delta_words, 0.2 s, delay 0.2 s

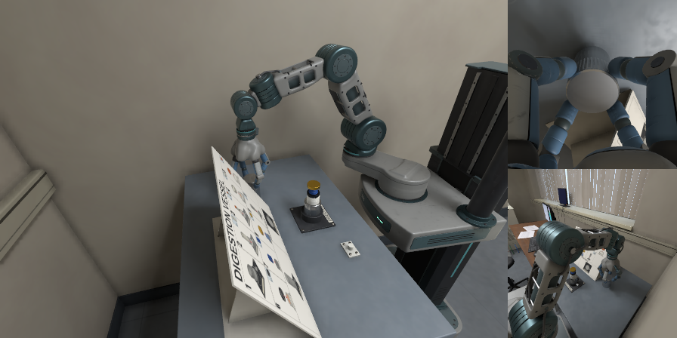R -48 490 697, 0 100 0, 49 0 -87, 55, tips 0 -36 158, 37 0 158, 0 38 158, -38 0 158. Base. Camera 572, -4 54 84, 100 7 0

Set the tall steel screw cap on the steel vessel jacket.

R up 4 ccw 3 tipleft 1 close 18t500516494i478500491m500476491r524500491 B500500500
